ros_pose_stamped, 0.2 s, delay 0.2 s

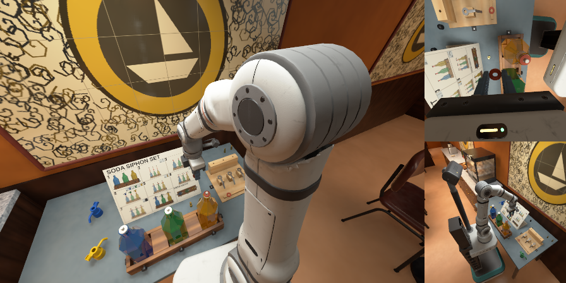R 411 78 1057, 1 -1 -100, -99 -16 -1, 26. Base. Camera 5 126 1578, 73 -21 -65, -28 -96 0
pose: {position: {x: 0.4113, y: 0.0782, z: 1.0572}, orientation: {x: 0.762, y: -0.648, z: 0.007, w: 0.000}}
gripper: {position: 0.0258}
base: {forward: 0.0000, left: 0.0000, turn_left: 0.000}

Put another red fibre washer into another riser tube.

pose: {position: {x: 0.3528, y: 0.1574, z: 1.0650}, orientation: {x: 0.762, y: -0.648, z: 0.004, w: -0.001}}
gripper: {position: 0.0160}
base: {forward: 0.0002, left: 0.0000, turn_left: 0.000}
